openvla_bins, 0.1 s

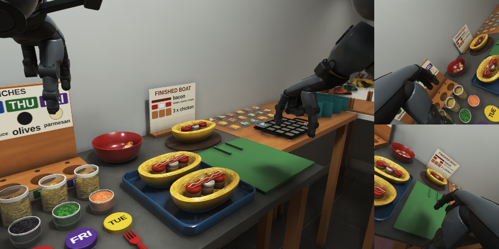R 264 1 679, -2 94 33, -45 -31 84, 51, tips 17 0 124, 28 92 125, 6 44 75, -13 40 66. L -212 -53 451, -7 88 46, 29 46 -84, 75, tips 17 -1 124, 28 -93 125, 6 -92 125, -13 -40 66. Base. Camera 392, 1 -95 -31

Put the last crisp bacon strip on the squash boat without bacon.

128 128 128 128 128 128 134 128 128 128 128 128 128 128 128 128 128 128 128 128 128 128 128 128 128 199 128 128 128 128 128 128 128 128 128 128 128 128 128 128 128
